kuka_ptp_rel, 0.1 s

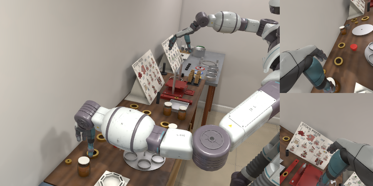R joints 91 89 -71 110 -104 59 -155, 619 -544 339, 0 0 -100, 100 0 0, 119, tips 21 -14 152, 30 130 154, 6 130 155. L joints 66 53 -45 69 88 -62 -41, 804 468 129, -1 1 -100, -74 67 1, 102, tips 22 2 153, 33 -119 155, 9 -123 154. Torso joints 525. Base. Camera 307 1305 862, 27 -86 -43, -94 -33 7

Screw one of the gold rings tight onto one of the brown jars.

L: PTP_REL {A1 -0.58, A2 -0.48, A3 -1.27, A4 3.01, A5 -6.59, A6 2.26, A7 11.15}
L: GRIP(84.5)
L: SET_thumb({thumb_x 0.0, thumb_y -3.4, thumb_z 0.1})
L: SET_index({index_x 0.0, index_y 3.5, index_z -0.1})
L: SET_middle({middle_x 0.0, middle_y 3.2, middle_z 0.0})
